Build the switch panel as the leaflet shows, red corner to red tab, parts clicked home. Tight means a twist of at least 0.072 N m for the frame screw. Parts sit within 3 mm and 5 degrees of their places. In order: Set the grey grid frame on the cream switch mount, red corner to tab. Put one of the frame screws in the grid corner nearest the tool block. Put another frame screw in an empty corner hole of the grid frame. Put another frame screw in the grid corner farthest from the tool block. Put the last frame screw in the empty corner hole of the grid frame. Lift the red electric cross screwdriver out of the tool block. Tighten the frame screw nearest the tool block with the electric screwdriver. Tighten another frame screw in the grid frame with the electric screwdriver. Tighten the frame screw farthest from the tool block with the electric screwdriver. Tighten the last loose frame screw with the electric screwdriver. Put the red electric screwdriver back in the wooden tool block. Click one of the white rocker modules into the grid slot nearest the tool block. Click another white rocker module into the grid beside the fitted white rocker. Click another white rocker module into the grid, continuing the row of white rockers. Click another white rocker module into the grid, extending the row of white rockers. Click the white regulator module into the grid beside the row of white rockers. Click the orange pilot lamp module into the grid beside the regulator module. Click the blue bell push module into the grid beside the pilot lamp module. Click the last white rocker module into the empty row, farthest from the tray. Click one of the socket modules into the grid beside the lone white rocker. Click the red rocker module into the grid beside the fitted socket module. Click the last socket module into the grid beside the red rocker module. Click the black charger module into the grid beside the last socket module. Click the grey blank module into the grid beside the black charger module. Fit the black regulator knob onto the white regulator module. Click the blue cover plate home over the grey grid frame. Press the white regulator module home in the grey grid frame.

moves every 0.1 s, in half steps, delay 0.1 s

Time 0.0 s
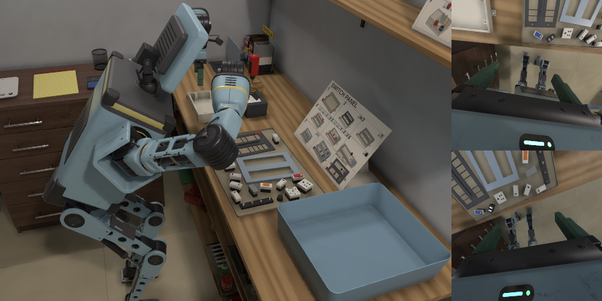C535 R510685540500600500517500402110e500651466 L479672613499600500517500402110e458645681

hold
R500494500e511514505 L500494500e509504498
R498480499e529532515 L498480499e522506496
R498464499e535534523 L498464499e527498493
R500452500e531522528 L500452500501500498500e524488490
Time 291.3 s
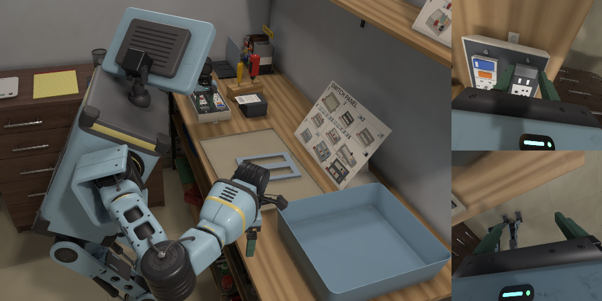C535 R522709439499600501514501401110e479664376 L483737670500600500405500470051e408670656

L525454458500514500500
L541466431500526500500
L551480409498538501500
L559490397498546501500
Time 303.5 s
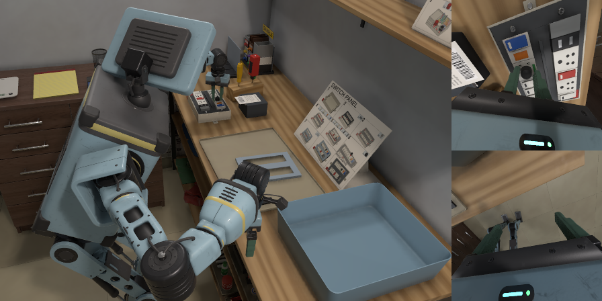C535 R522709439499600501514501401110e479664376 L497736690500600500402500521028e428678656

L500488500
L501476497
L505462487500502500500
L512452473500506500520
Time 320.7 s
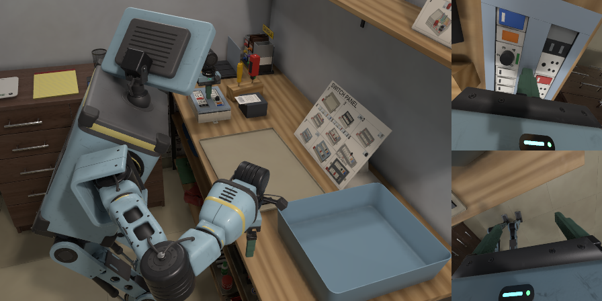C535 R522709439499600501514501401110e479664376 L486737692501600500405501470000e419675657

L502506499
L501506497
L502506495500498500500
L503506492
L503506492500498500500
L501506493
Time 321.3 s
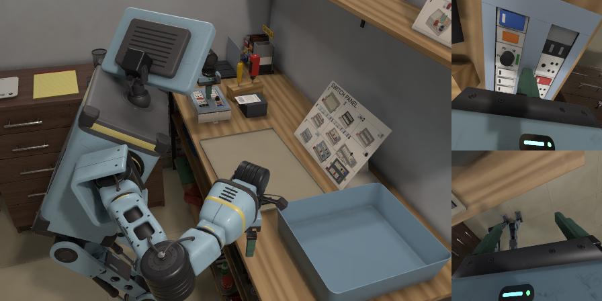C535 R522709439499600501514501401110e479664376 L486737692501600500405501469000e418675657

hold
L501504497
L502498499
L500494504
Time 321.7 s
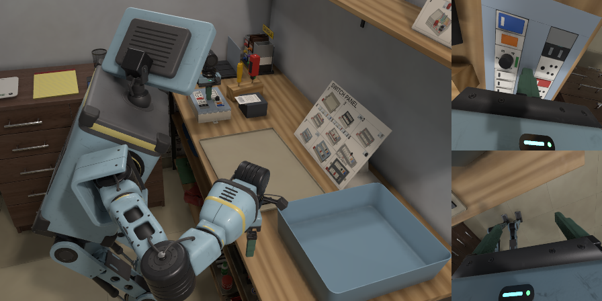C535 R522709439499600501514501401110e479664376 L487738691500600500405500468000e418674657

L498490510500504500500
L499498507
L500510504
L501512502
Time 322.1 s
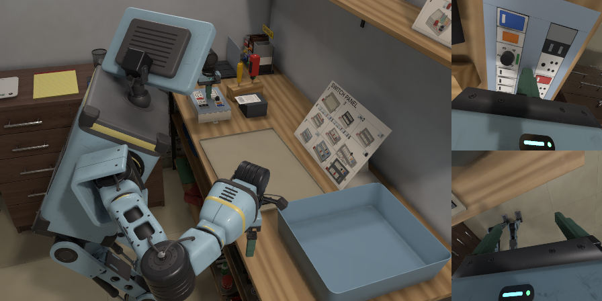C535 R522709439499600501514501401110e479664376 L487737692501600500405501470000e418674657

L500508500
hold
hold
L500514500
L500520500
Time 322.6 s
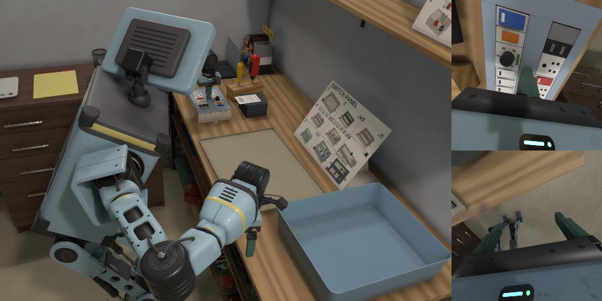C535 R522709439499600501514501401110e479664376 L487738692501600500405501470000e419675657

L500526500
L500530500499500503500
L499530498
hold
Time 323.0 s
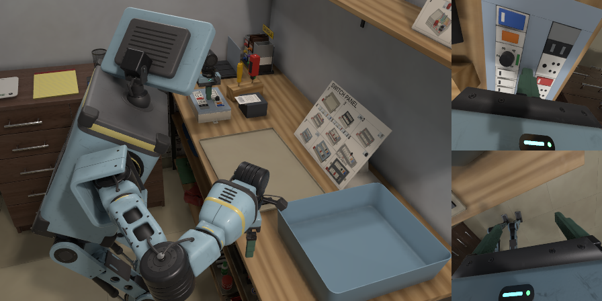C535 R522709439499600501514501401110e479664376 L487738692501600500405501470000e419675657

L499522498
L499514498
L499508498
L500504500
hold
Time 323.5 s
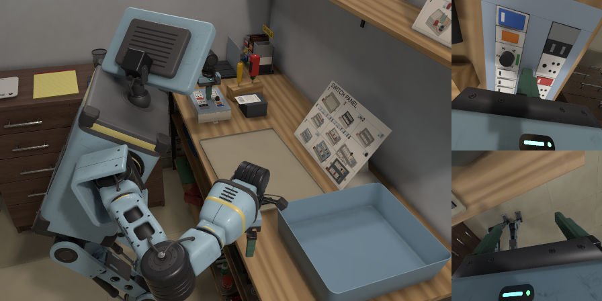C535 R522709439499600501514501401110e479664376 L487738692500600500405500470000e419675657

hold
L500492500
L499476498500500500540
L499452498500500500540
L498432495500500500540
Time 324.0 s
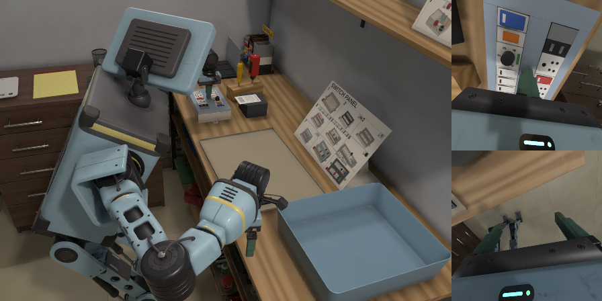C535 R522709439499600501514501401110e479664376 L487736692500600500405500470000e419675657

L488416477500500500540
L478410460500500500540
L472418453500500500540
L472434453500500500540
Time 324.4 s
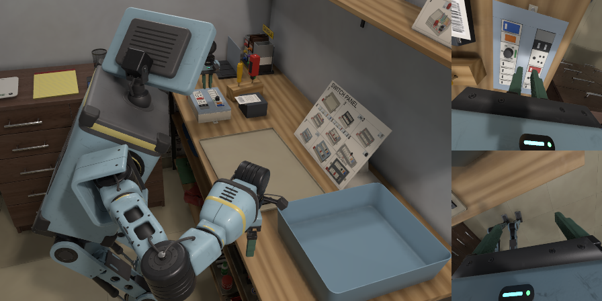C535 R522709439499600501514501401110e479664376 L484718687500600500405500470025e413670656

L482456464500500500531
L488476479
L495490489
hold
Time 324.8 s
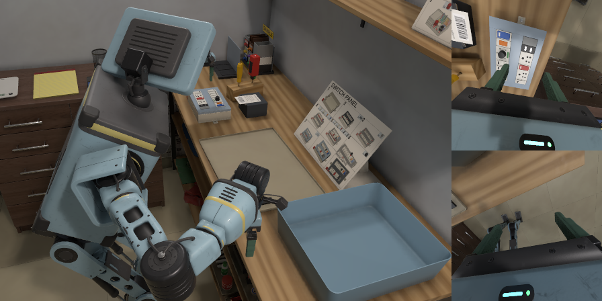C535 R522709439499600501514501401110e479664376 L479708679501600501405501470070e407667655

hold
hold
L509506505498500501460
L518514512
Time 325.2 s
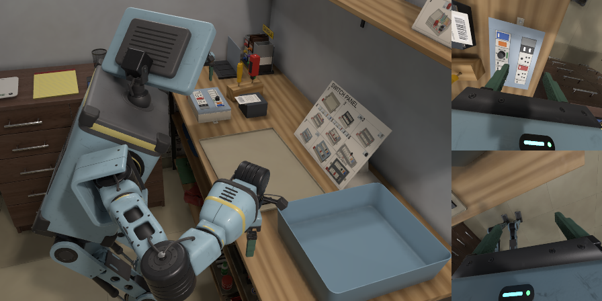C535 R522709439499600501514501401110e479664376 L479708679500600500405501470070e407667655

L533526520
L547540527
L559556535
L564568539e571530503
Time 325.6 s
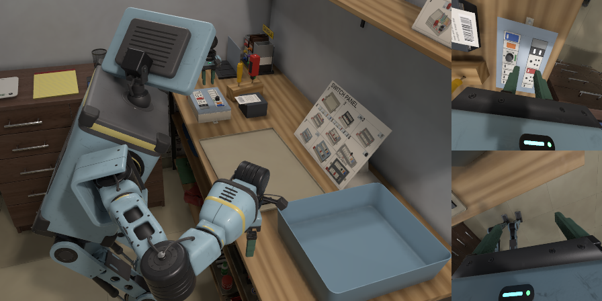C535 R522709439499600501514501401110e479664376 L488714684500600499405500470030e415671656

L551570530
L533560520
L515548509
L505530502
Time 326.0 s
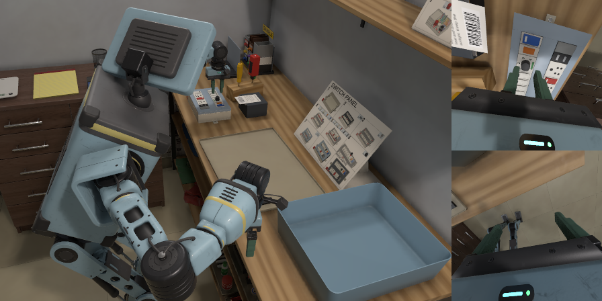C535 R522709439499600501514501401110e479665376 L498729690500600499405500470030e428677656

L500514500
hold
hold
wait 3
L500506500
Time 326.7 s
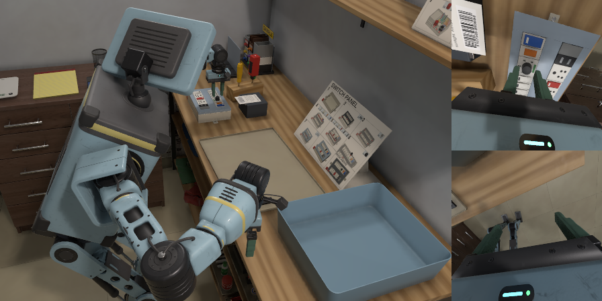C535 R522709439499600501514501401110e479664376 L498731690500600500405500470030e429678656

L498512501
L498518501
L501520502
L503520501
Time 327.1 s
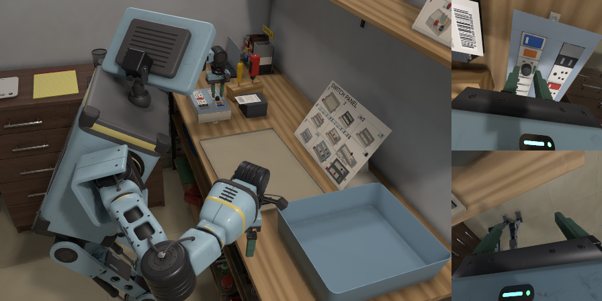C535 R522709439499600501514501401110e479665376 L497734690500600500405500470030e428678656

L500516500
L500512500
L500508500
hold
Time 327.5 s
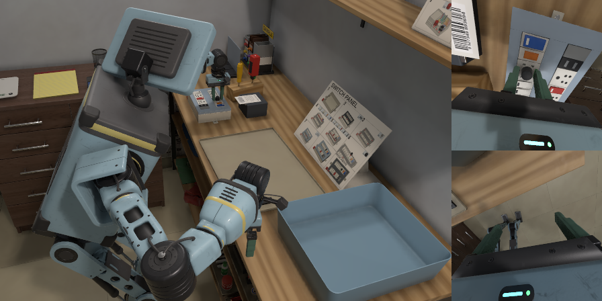C535 R522709439499600501514501401110e479665376 L498737690500600500405500470030e429679656

hold
L500508500
L498516501
L498524501
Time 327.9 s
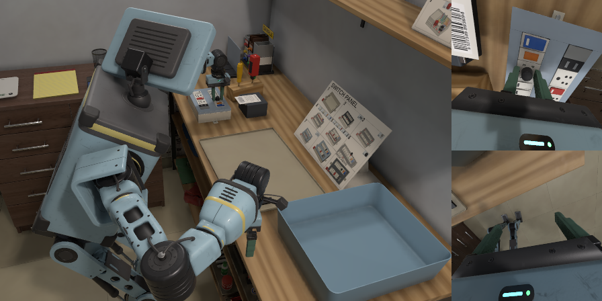C535 R522709439499600501514501401110e479664376 L498738690501600500405501470030e429679656

L498528501
L500528500
hold
L500520500
L500512500
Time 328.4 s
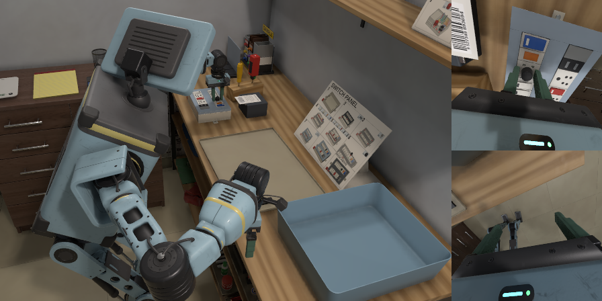C535 R522709439499600501514501401110e479664376 L498738690501600500405501470030e429679656

L500506500
L500500500
hold
hold
L500488500
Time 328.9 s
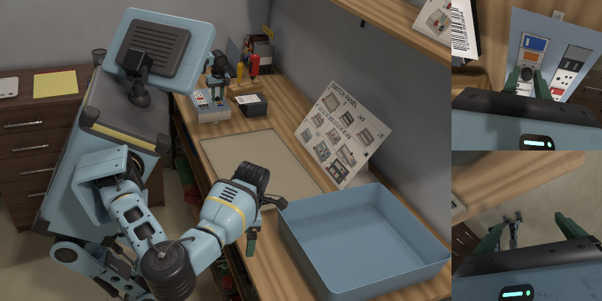C535 R522709439499600501514501401110e479665376 L498738690500600500405500470030e429679656

L498474501
L498450501
L495430502500500500540
L476418506
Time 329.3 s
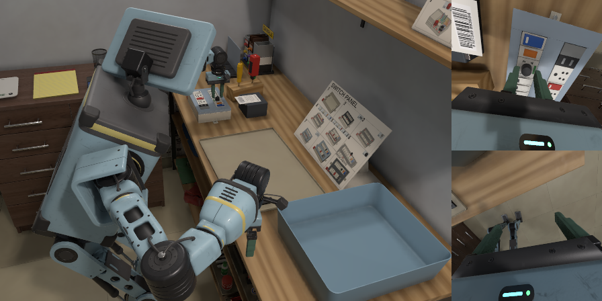C535 R522709439499600501514501401110e479665376 L497732690500600500405500470030e428678656

L454416510
L427434518
L403458524
L390482528
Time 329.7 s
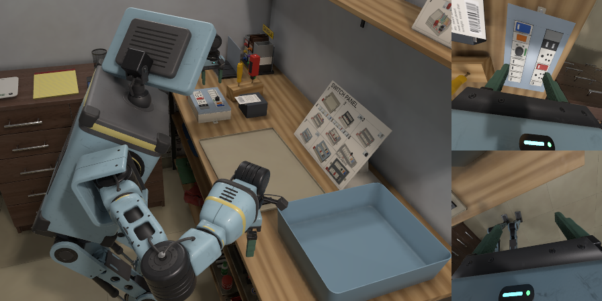C535 R522709439499600501514501401110e479664376 L488715692500600500405500470070e421673657

L388500528
L401512525e425478485
L420516518501500502500e443488486
L448512512e465488490
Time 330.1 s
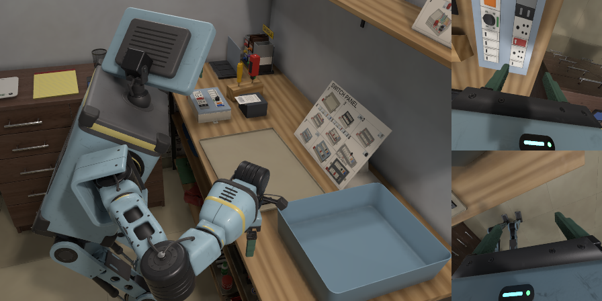C535 R522709439499600501514501401110e479664376 L464714699500600500405500470070e402666654

L468508508
L485504505
hold
L500500500
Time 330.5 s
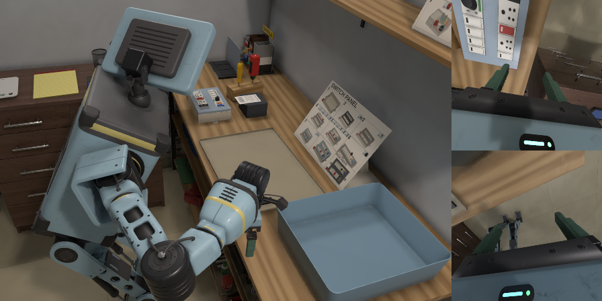C535 R522709439499600501514501401110e479664376 L456716701500600500405500470070e396664653

hold
hold
hold
hold
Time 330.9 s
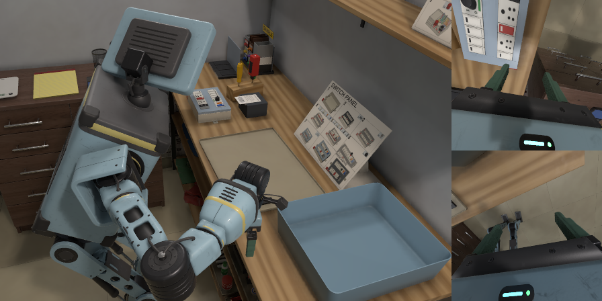C535 R522709439499600501514501401110e479664376 L456716701500600500405500470070e396664653

hold
hold
hold
hold
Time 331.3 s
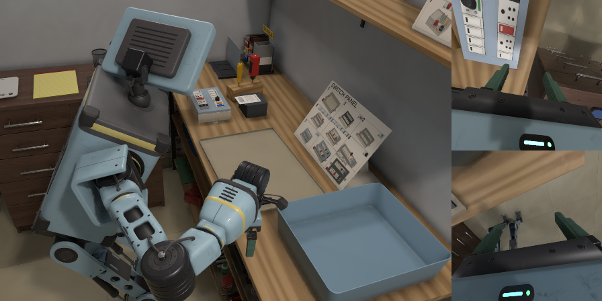C535 R522709439499600501514501401110e479664376 L456716701500600500405500470070e396664653

done
